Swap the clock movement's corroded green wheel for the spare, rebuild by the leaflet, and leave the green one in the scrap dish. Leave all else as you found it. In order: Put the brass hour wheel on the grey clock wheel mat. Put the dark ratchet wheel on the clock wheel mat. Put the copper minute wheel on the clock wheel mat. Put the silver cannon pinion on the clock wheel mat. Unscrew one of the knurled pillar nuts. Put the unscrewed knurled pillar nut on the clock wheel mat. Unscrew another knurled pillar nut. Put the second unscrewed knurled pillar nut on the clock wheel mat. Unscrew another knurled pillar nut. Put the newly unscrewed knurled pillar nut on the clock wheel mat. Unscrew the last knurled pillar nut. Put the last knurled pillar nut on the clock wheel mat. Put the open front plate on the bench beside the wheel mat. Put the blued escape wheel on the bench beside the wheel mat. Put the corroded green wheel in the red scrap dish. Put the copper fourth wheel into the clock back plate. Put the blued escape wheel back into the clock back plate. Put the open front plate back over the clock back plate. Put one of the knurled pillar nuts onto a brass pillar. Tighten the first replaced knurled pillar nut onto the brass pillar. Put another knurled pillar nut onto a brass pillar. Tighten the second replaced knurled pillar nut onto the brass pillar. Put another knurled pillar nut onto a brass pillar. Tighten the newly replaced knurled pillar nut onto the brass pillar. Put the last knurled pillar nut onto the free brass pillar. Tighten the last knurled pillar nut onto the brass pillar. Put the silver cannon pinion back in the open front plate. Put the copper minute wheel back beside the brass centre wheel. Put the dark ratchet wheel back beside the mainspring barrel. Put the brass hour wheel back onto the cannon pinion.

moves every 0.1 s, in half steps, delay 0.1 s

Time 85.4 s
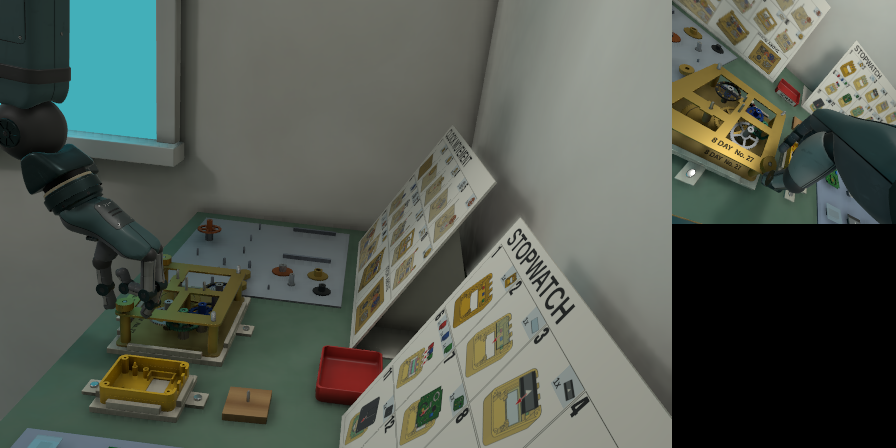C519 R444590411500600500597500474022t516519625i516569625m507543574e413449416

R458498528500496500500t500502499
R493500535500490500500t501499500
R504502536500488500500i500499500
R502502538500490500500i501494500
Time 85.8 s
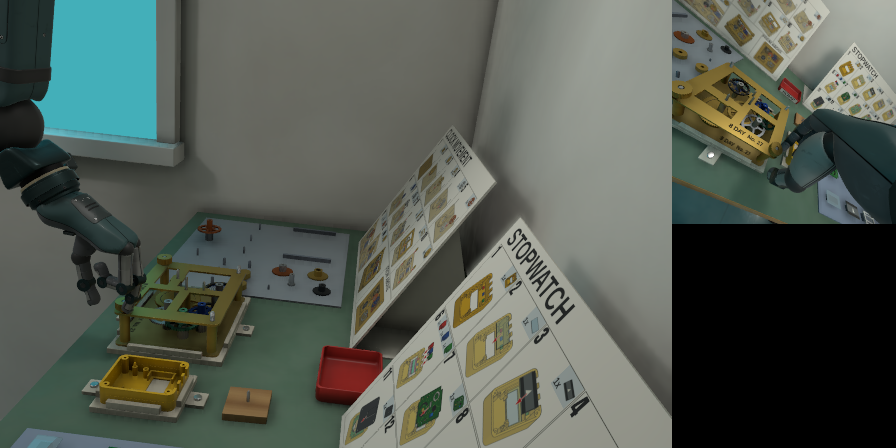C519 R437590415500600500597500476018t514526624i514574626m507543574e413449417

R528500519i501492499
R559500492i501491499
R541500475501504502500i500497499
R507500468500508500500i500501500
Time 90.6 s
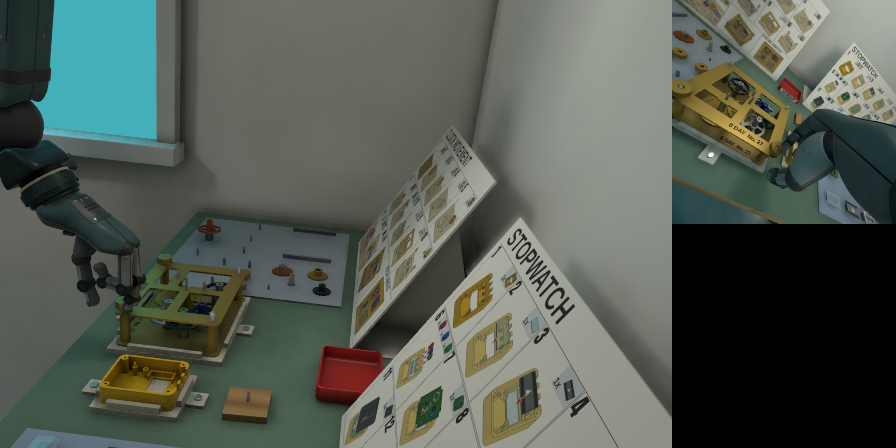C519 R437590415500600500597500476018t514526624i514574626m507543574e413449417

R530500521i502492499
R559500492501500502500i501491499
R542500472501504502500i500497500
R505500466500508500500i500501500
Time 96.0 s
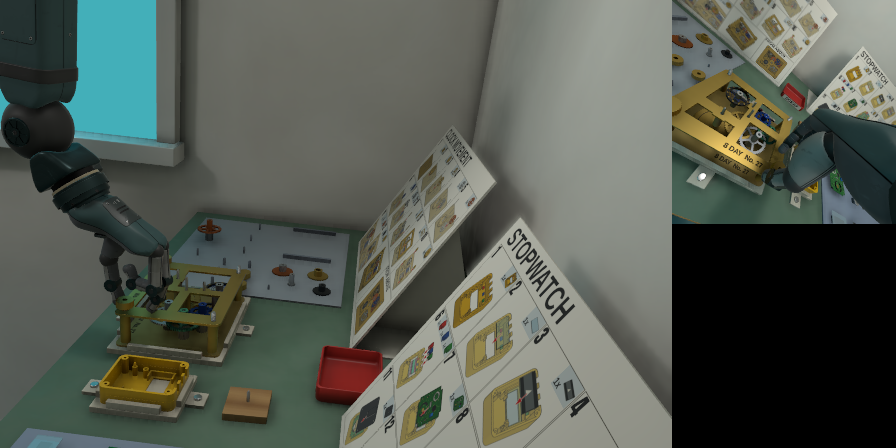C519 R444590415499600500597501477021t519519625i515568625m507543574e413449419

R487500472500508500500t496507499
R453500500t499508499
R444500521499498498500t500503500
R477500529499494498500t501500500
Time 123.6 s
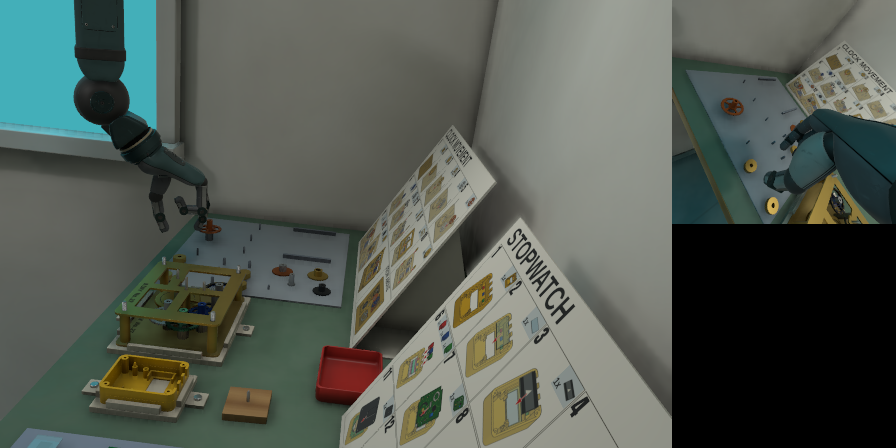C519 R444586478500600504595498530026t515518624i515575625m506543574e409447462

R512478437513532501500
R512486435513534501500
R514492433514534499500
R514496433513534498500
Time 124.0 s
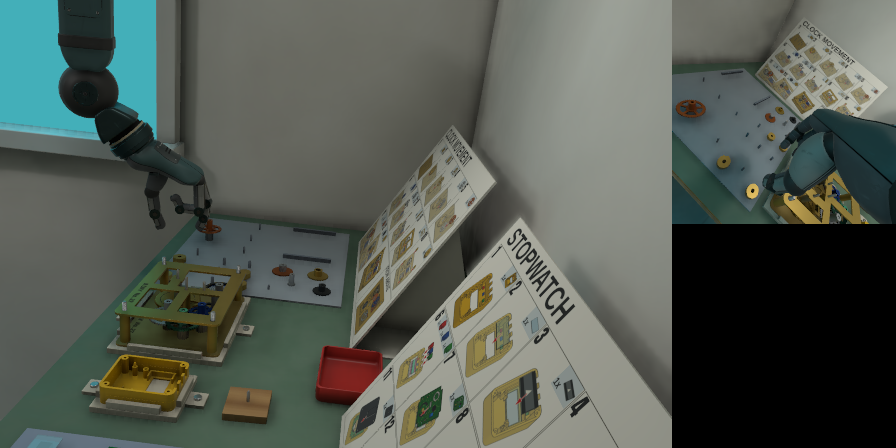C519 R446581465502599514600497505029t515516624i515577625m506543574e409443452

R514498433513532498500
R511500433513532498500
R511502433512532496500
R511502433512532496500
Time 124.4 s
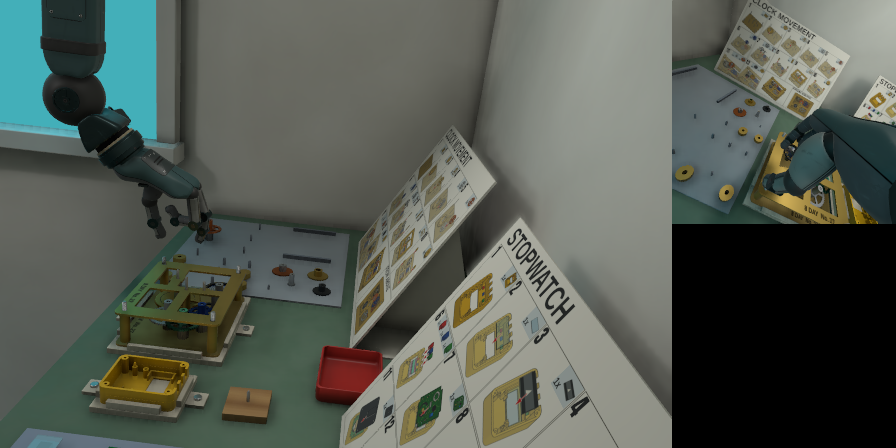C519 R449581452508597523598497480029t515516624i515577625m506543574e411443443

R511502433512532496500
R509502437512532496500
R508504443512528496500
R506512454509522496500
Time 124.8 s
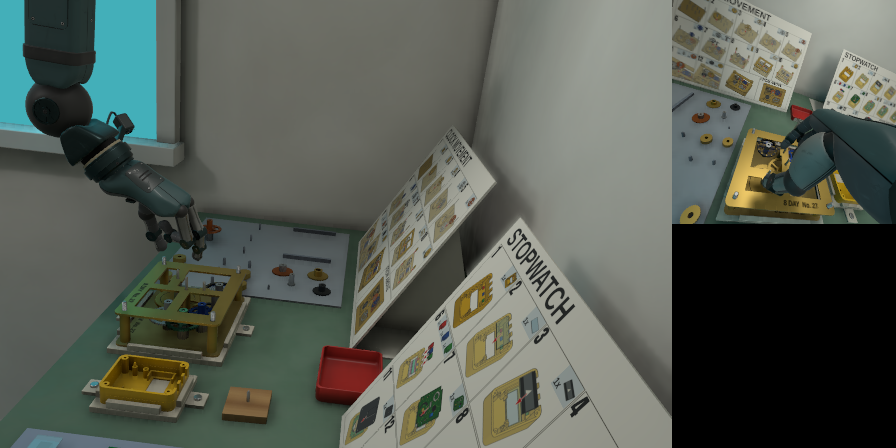C519 R452581439517594530590497457029t515516624i515577625m506543574e413445434

R505520466506516498500
R503520480
R500516490500502500500
hold
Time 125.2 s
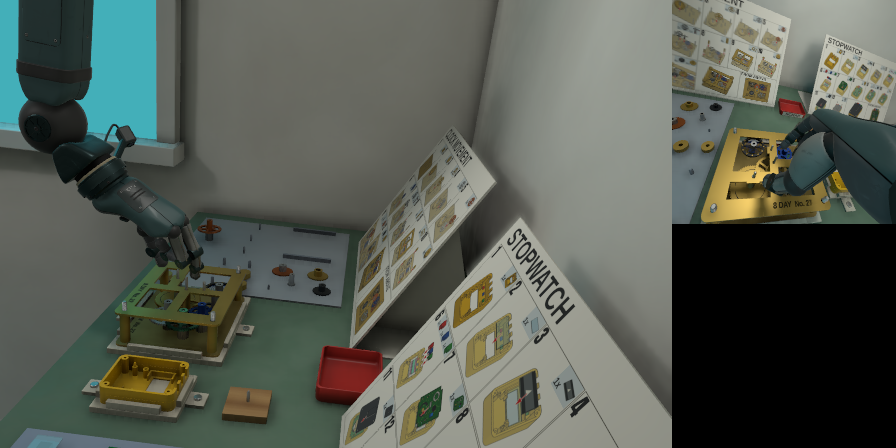C519 R453585433521593532586498448029t515516624i515577625m506543574e415450429

hold
R500500500
hold
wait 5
R500512500
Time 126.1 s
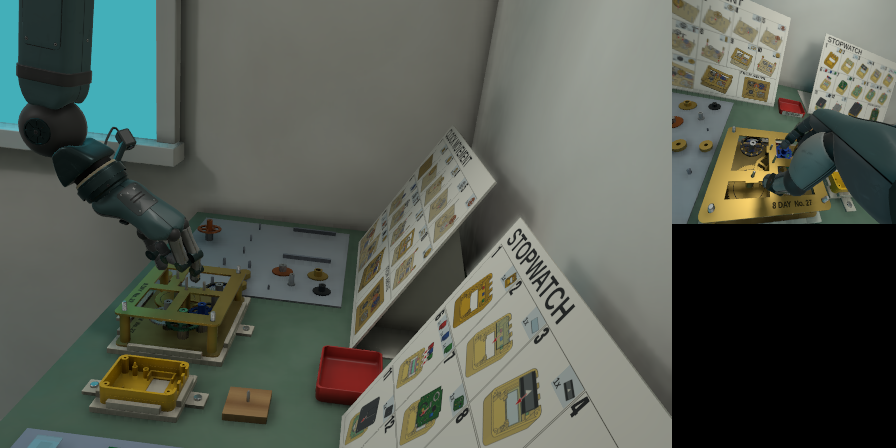C519 R453586433521593531585498448029t515516624i515577625m506543574e416451428

R500524500
R500526500
R497524500
R500520500
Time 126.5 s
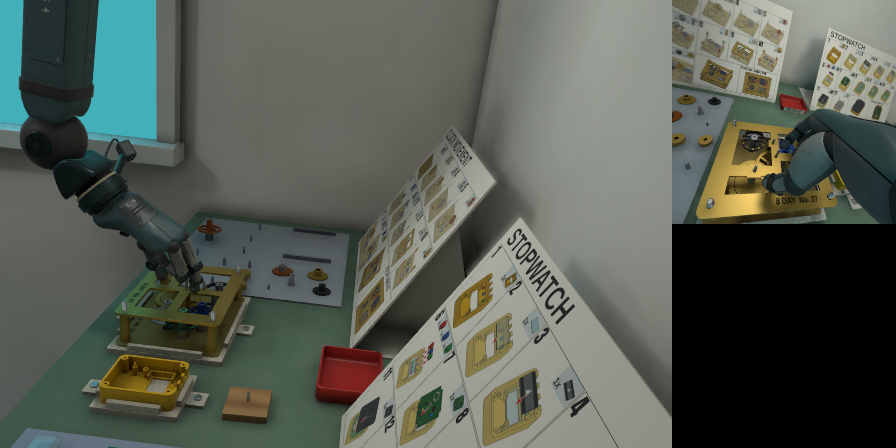C519 R453590433521593531586498448029t515516624i515577625m506543574e418455428

R500516500
R500510500
hold
hold
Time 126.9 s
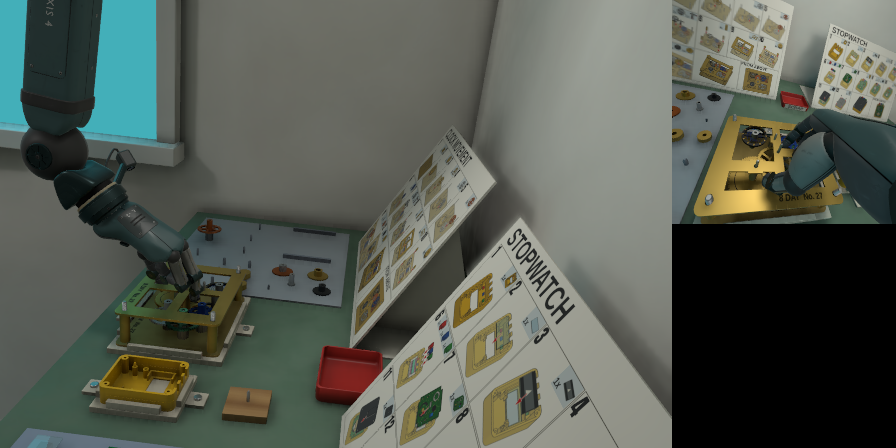C519 R453593433521593532585498448029t516517624i515577625m506543574e419458428

Rt499506500i500495500
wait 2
Rt499505500i500499500
Rt499509498i501491498
Rt501526493i503474493m500500497
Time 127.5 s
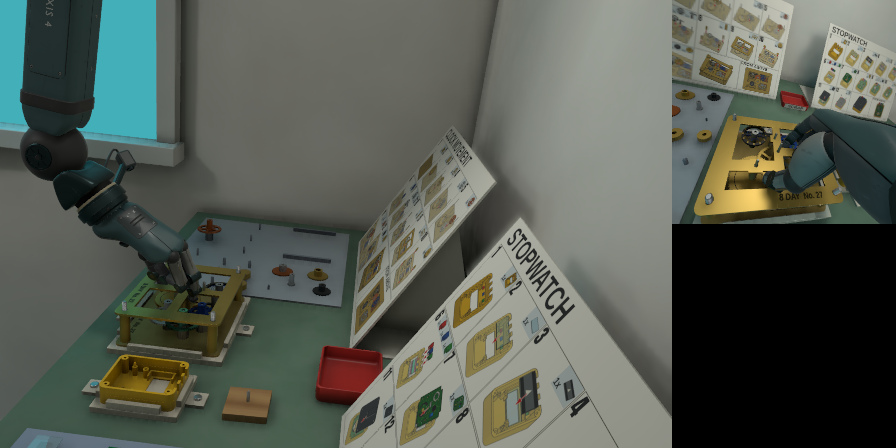C519 R453593433521593531585498448025t516519625i515576626m506543574e419458428

Rt503541484i506459484
Rt504544481i507457481m500500497
Rt504538485i506462485m500500497
Rt503534487i505467487m500500497
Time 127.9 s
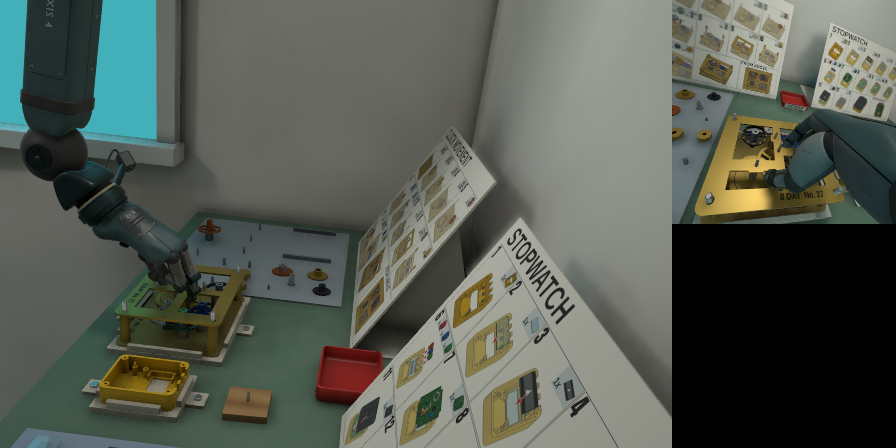C519 R453594433521593532585499448017t516524624i515570625m506543571e419458428

Rt501534485i505471488m500500497
R498498501t502539482i505470487m500500497
Rm500500497
R498498501503502500500t502542480i506468486m500500497
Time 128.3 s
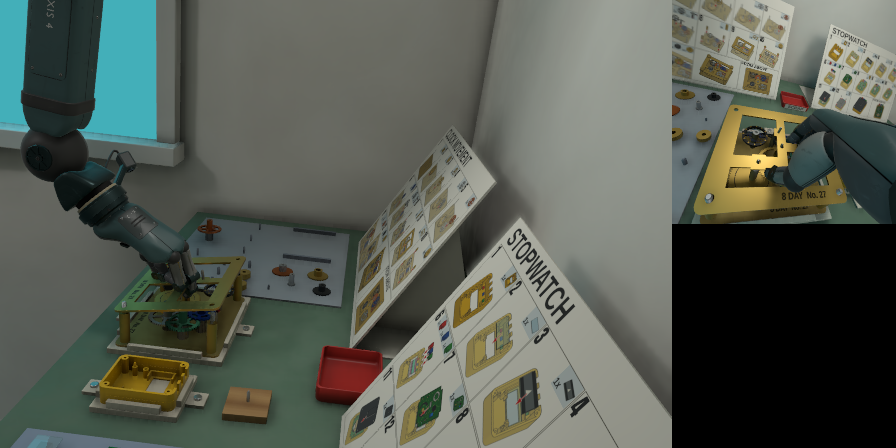C519 R453593433521593531586497448012t518526624i516563622m506543567e419459428

Rm500500497
hold
hold
R500500497500500500500m500501499 B500500500
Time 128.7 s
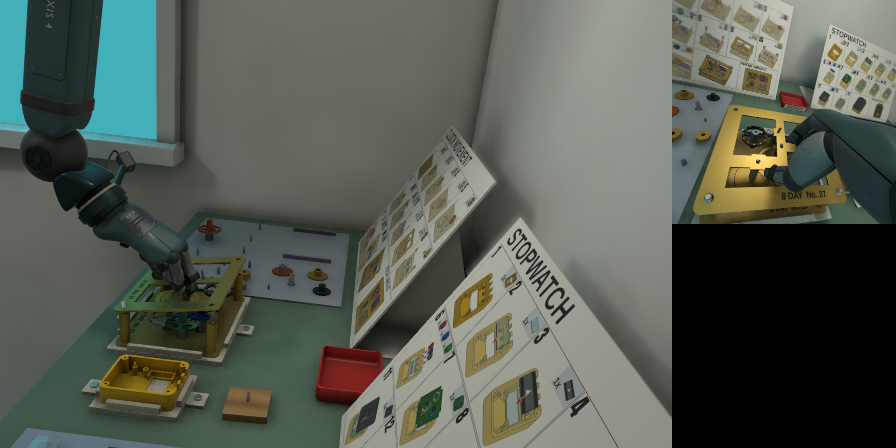C519 R453593433522593531585497448012t519526624i516563622m506543564e419459428

Ri506467484
hold
hold
Rt500538484i504472487m500501500
Rt500517495i502487496
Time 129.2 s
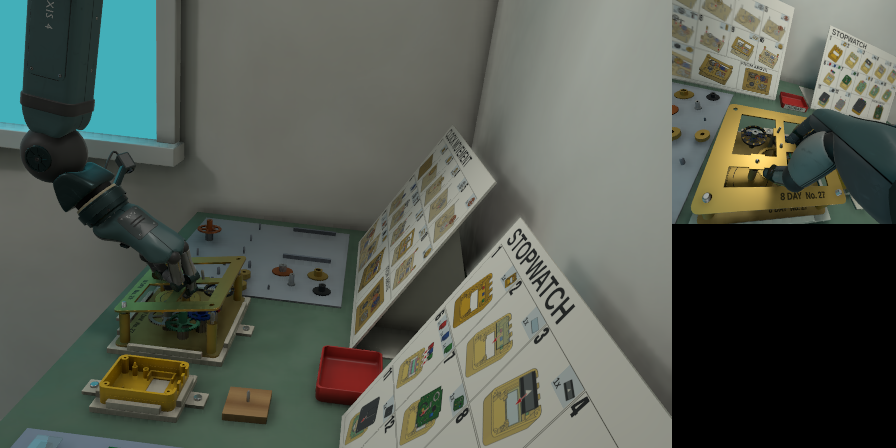C519 R453593432522593530586497449013t520525624i517562622m506544563e419459427

Rt500499500i499500500m500499500
Rt499499500i499502501m500499500
Ri499501500
R498498504t498500500i500502500
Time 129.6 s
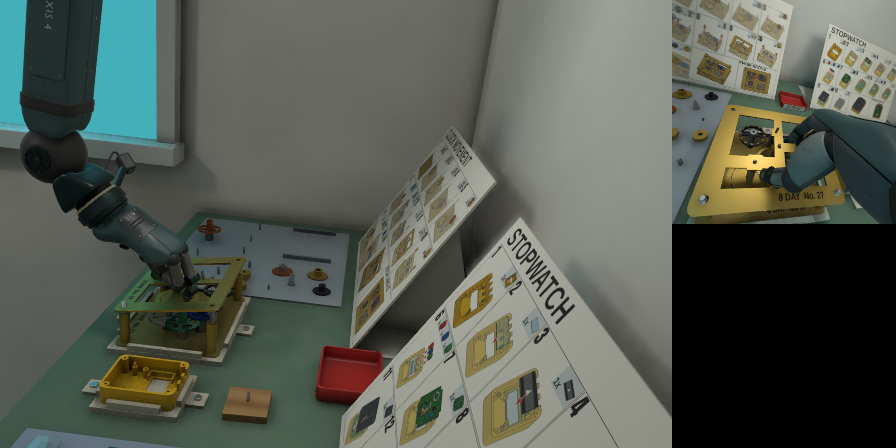C519 R453594432522593531585497448019t522520624i517565623m506544563e419459427

Rt497497499i499504500m500500501
Rt495495499i499510501m500499505
Rt493496500i498512502m500500506
Rt493498500i499511501m500501507
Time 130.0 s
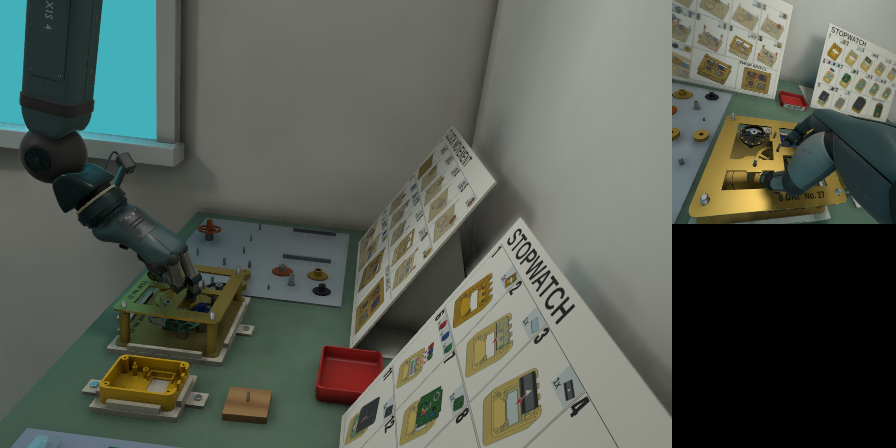C519 R453594432522593531585497448027t519516624i516574624m506543566e419459427

R500498503t494500500i499505501m500500506
R500500500i500498500m500500505
Rt495501500
Ri500496500
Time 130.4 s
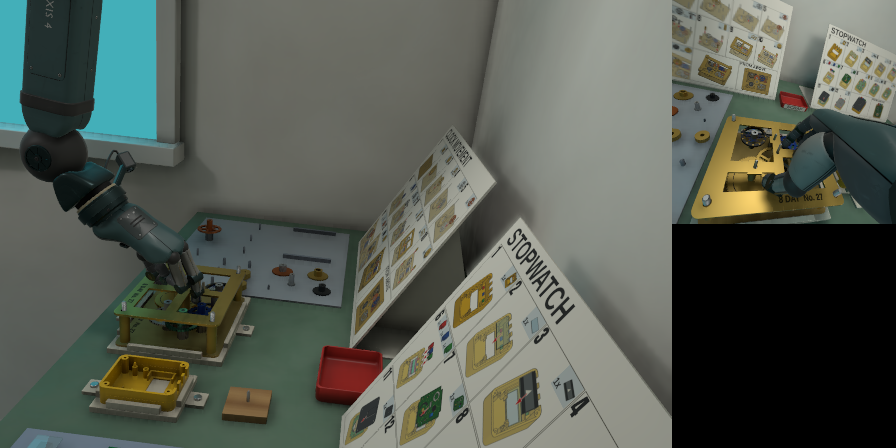C519 R453593432522593531585497448031t516515624i515579625m506544573e419459428

Rm500500501
Rt495502500
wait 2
R496498505i500501500
R496496508501500502500
R497496507
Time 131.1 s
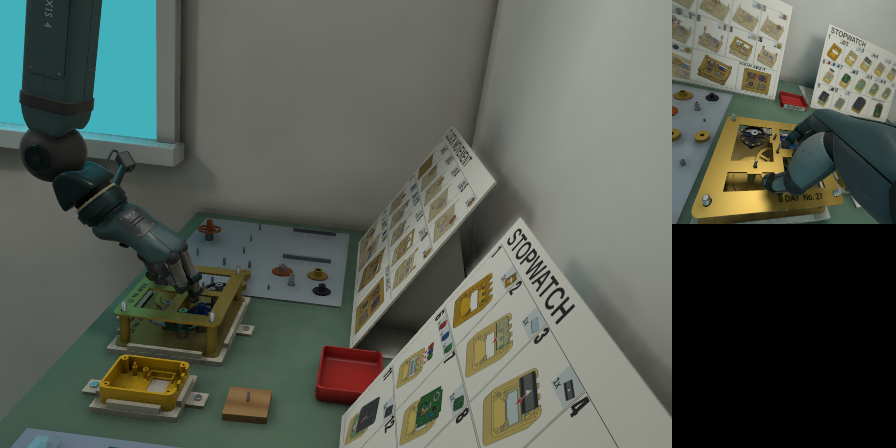C519 R453593432522592531585497448028t515517625i515576625m506544574e419458428

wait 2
Rt498499500i501499500
hold
Rt498498500
Rt499498499
Ri501498500
Rt499498500
hold
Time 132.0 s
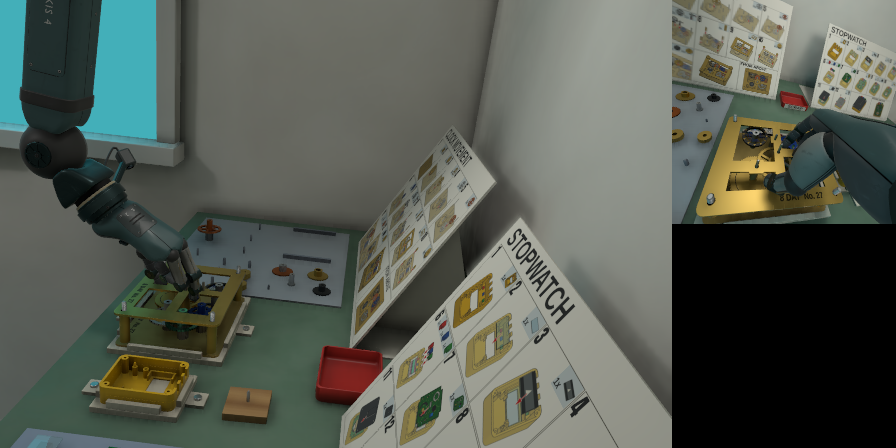C519 R453593433521592532585499448028t514517624i515578625m506544574e419458428

Rt500497500
Rt500497500i501498500
R500502503t500504500i500494500
Rt500504500i500495500
Rt500504500i500495500
Rt500504500i500494500
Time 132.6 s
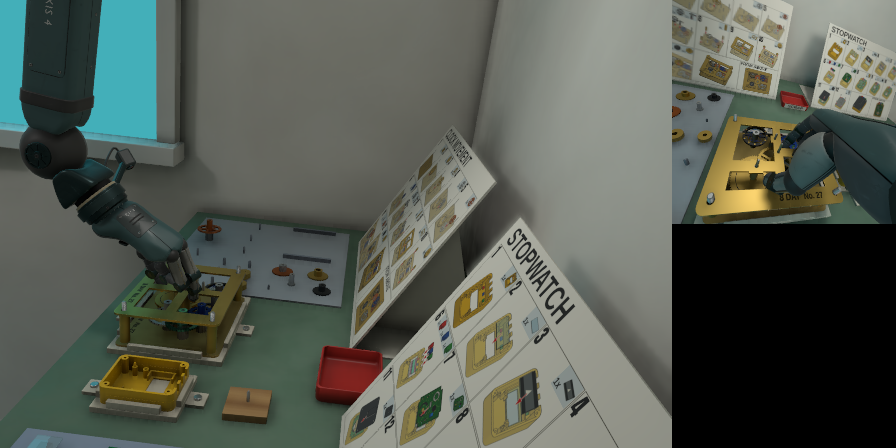C519 R453593433521592532585499448026t515519624i515577626m506544574e419458428

Rt500504500
Rt500504500i501498500
Rt500507499i502490498
Rt502524494i504473493m500500497
Rt503539485i506458483
Rt504543481i507455480m500500497
Rt504543481i507455479m500500497
Rm500500497
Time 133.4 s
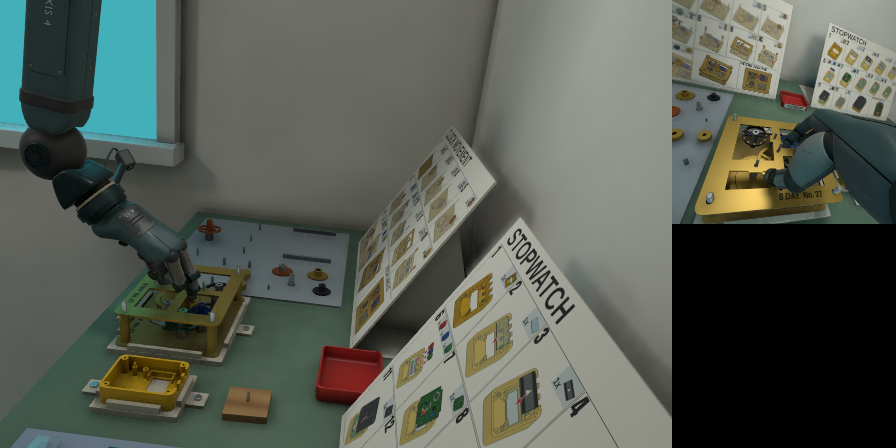C519 R453593433521592532585499448020t516523624i516574625m506544571e419458428

Rm500500497
Rt503537486i506460484m500500497
Rt502530490i504466489m500500497
Rt501522494i503473493m500500497
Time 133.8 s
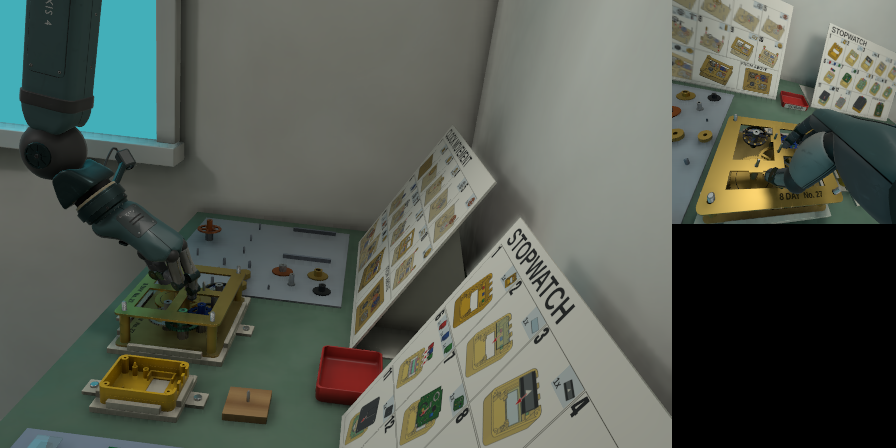C519 R453593433521592532585498448020t516523624i514574625m506544567e419458428

Rt502522494i504474493m500500497
Rm500500497
Rt503527491i506469490m500501498
R498500501t502521495i504476494m500501498
R500496503
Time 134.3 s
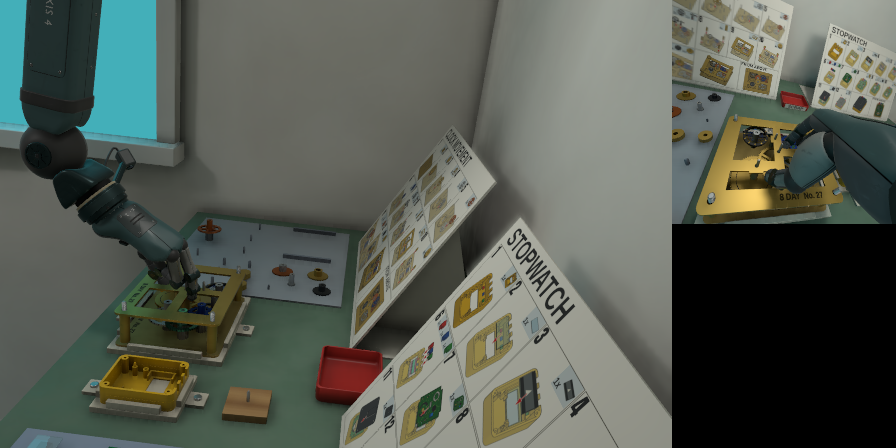C519 R453593433521592532585499448021t516523624i515574626m506544563e419458428

R502492506500498500500t501525493i503471492
R498490501499500498500t502530490i505467489
R498488497t503534488i506463487
R501488502500500500500t503538485i506460484m500500501
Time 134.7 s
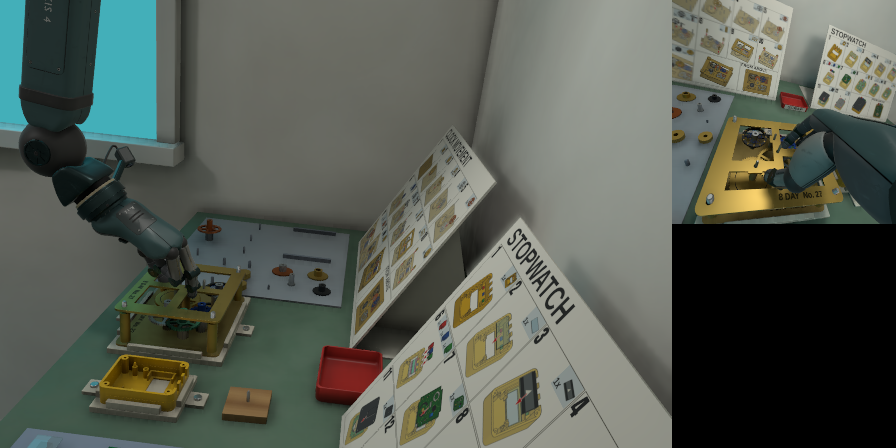C519 R453592433521592532585498448022t517523624i517574626m506545562e419457428

R503490508t502542482i505457480
R500490503t505544480i508455479
R495488496
R499484498i508455479
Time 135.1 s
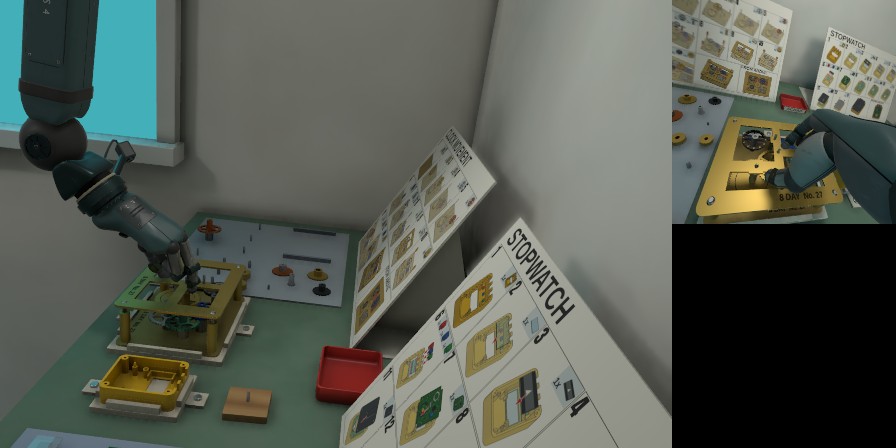C519 R453590433521592532585498448021t515523624i515573626m506545563e418455428

R501480502
R500472503
R500468503
R501470502
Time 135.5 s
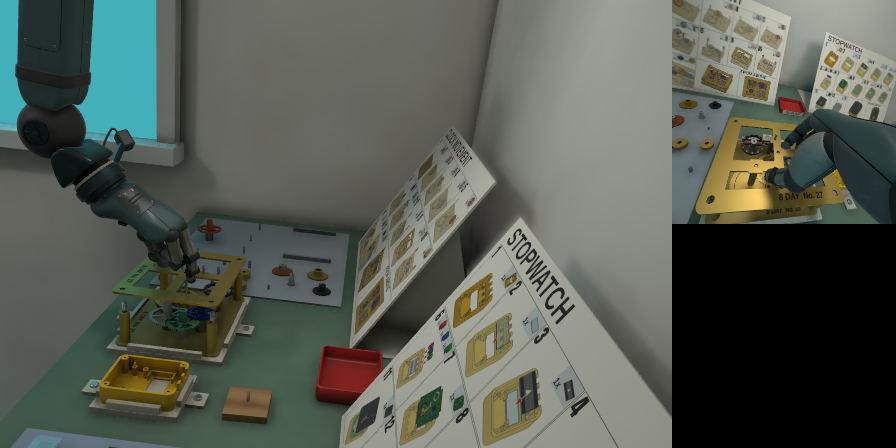C519 R453585433521592532585498448021t516523624i514573626m506545563e416451428

R500478500
R500488500
hold
hold
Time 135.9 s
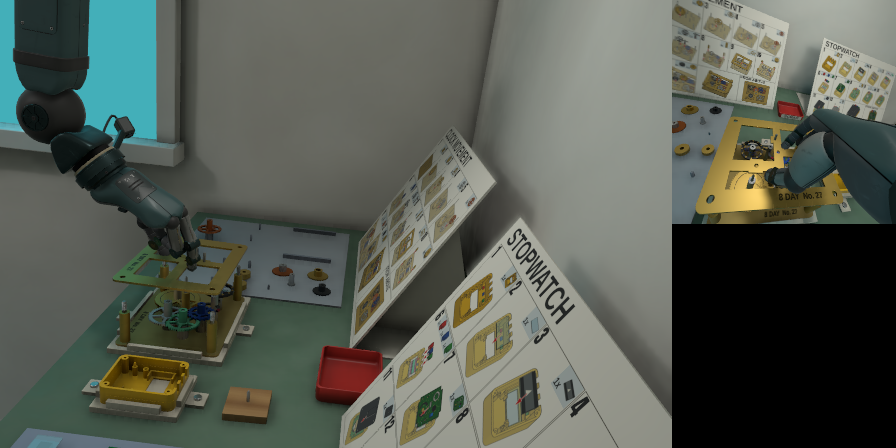C519 R453582433521592532585498448021t516523624i514573626m506545563e414447429

hold
hold
hold
hold
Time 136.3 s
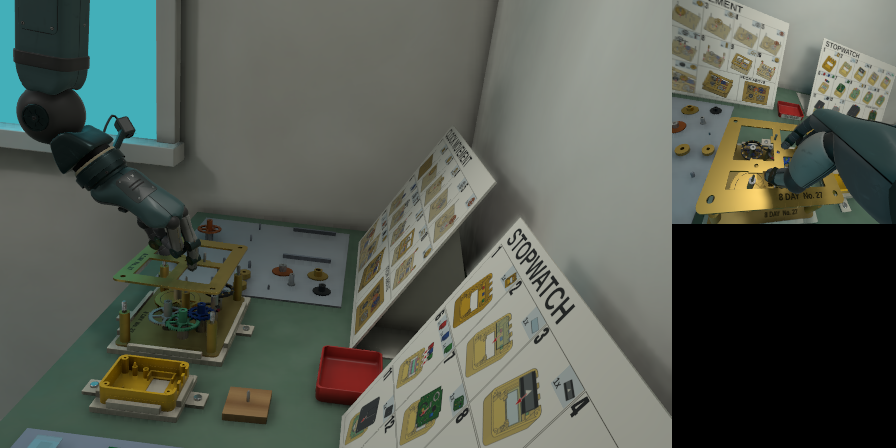C519 R453582433521592532585498448021t516523624i514573626m506545563e414447429

hold
R498496501
hold
R500498500
hold
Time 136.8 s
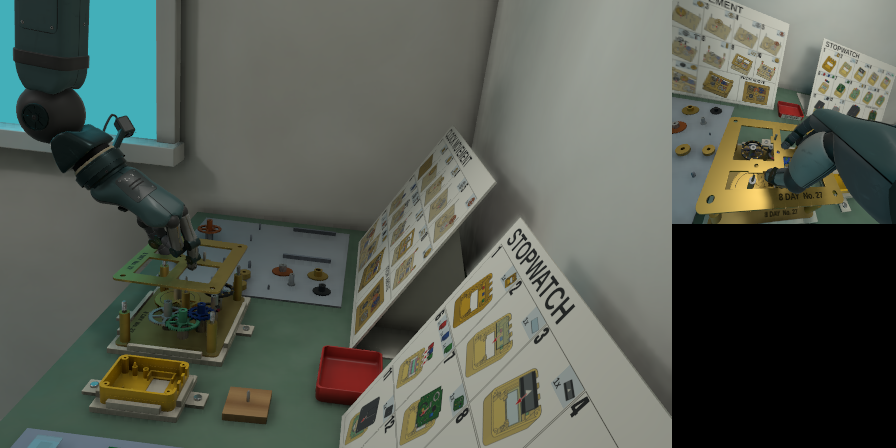C519 R453581433521592532585498448021t516523624i514573626m506545563e413446429

R501498502
R507498517500496500500
R516498536499490498500
R528498559499484498500
R537498579500480500500
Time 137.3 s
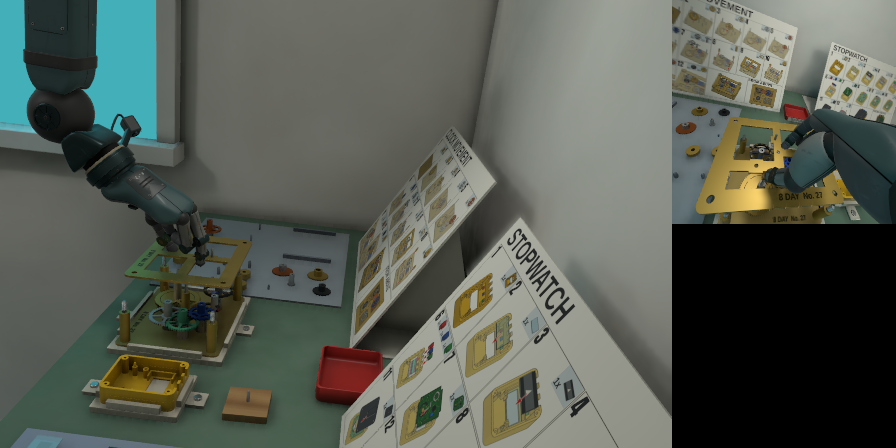C519 R455581437520592532587498451021t516523624i514573626m506545563e414447431

R544496592500478500500
R547496597500478500500
R548496601502480499500
R546498602502480499500
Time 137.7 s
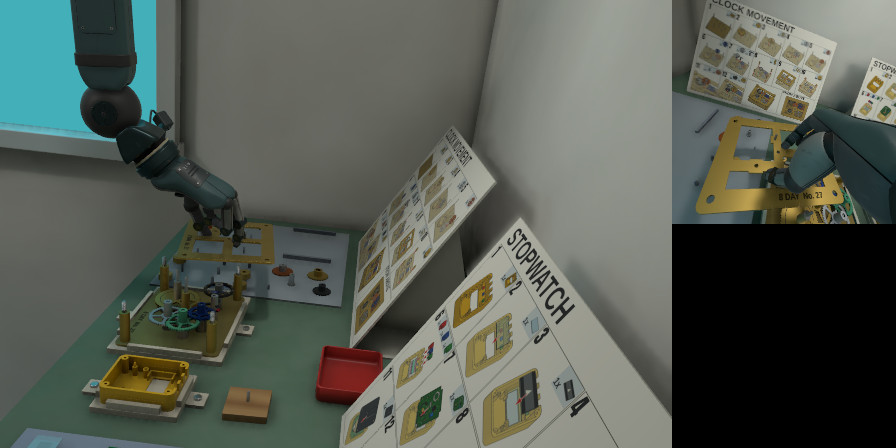C519 R465582458514593535595498468021t516523624i514573626m506545563e414448443

R545498600500480500500
R547496599500482500500
R548496601502482499500
R548498601502484499500
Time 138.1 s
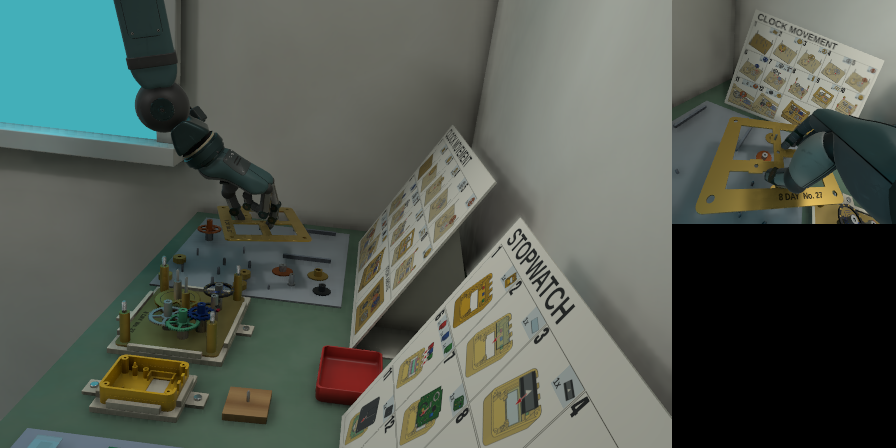C519 R475582480508593537598498481021t516523624i514573626m506545563e414451454

R547496599502484499500
R545498600502486499500t503543481
R546506598502486499500
R544518592500488500500
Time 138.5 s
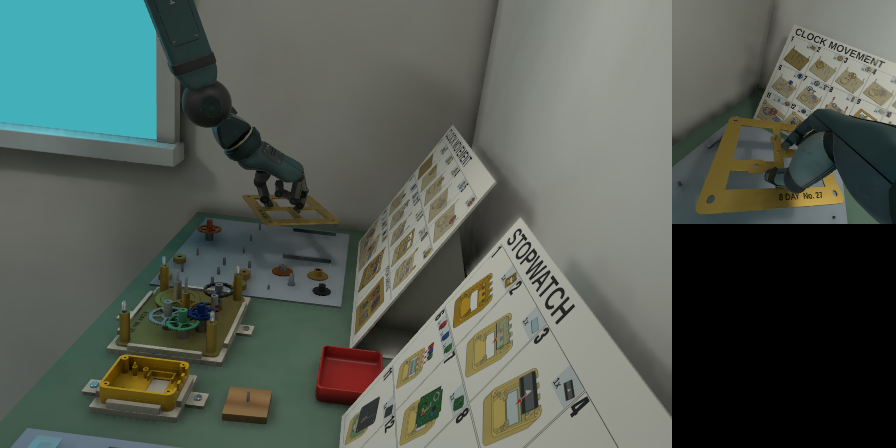C519 R484582500505593538600498491021t516523624i514573626m506545563e414457464

R532548565502492499500
R517574537500496497500
R508576514
R502560503
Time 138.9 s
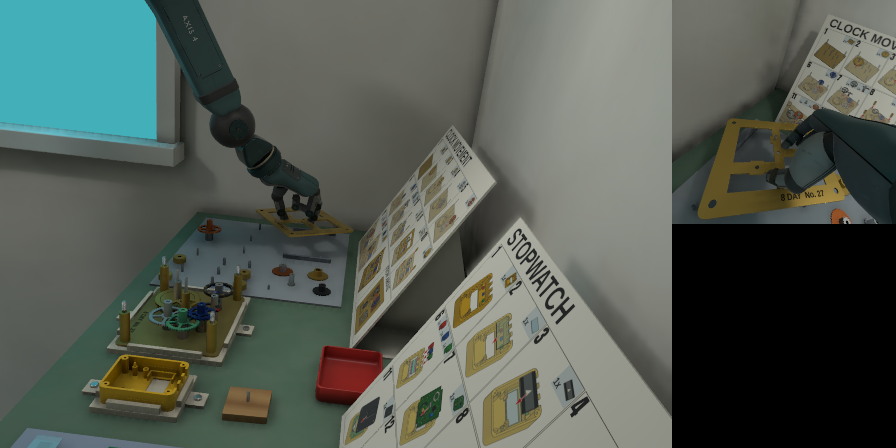C519 R491594515502593538600499499021t514523624i514573626m506545563e416472471

R499540496
R499528496t504534488i506464487
Rt501512498i502487498
R499504498500500500500t500499500i500501500
